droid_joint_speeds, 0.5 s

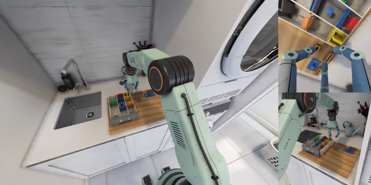R joints -7 33 69 -1 71 8, 579 68 126, -1 -1 -100, 100 -2 -1, 51, tips 0 -34 147, 28 17 146, -28 17 146. Torso joints 274. Base. Head -18 43. Camera 51 184 609, 69 -22 -69, -31 -95 0

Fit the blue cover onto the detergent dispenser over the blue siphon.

[0.41, 0.08, -0.01, 0.08, -0.11, -0.38, 0.64, 0.000, 0.000, 0.000, 0.000, 0.000, 0.000, -0.001, 0.000, 0.002, 0.000, 0.000, 0.000, 0.000, 0.00, 0.00]
